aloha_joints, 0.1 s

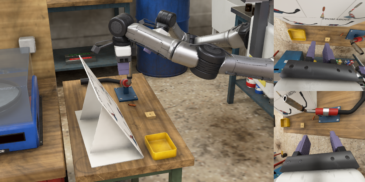R joints 55 44 -29 118 72 -89 -140, 532 -211 203, 50 47 -73, 33 -88 -34, 60. L joints 103 15 -82 45 -89 108 -146, 680 167 271, -1 0 -100, 5 -100 0, 25. Torso joints 219. Base. Camera 729 1470 829, -7 -89 -45, -100 8 -1
[1.803, 0.262, -1.424, 0.789, -1.547, 1.877, -2.541, 0.26, 0.967, 0.775, -0.511, 2.059, 1.258, -1.546, -2.440, 0.64, 0.219, 0.000, 0.000, 0.000]

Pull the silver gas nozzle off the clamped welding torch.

[1.806, 0.257, -1.430, 0.769, -1.555, 1.875, -2.591, 0.26, 1.021, 0.655, -0.602, 2.002, 1.117, -1.465, -2.588, 0.64, 0.219, 0.000, 0.000, 0.000]
